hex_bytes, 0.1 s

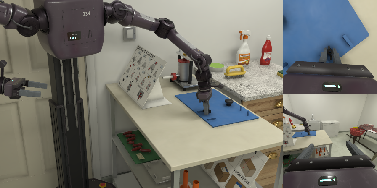R -387 486 1193, 99 14 5, 7 -12 -99, 110. L 360 798 1648, 15 99 -7, -41 0 -91, 17. Base. Camera 821, 0 39 92, 100 0 0

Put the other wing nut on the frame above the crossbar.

8008008008008008000007D379C75D7FC7E080EEA4800800800
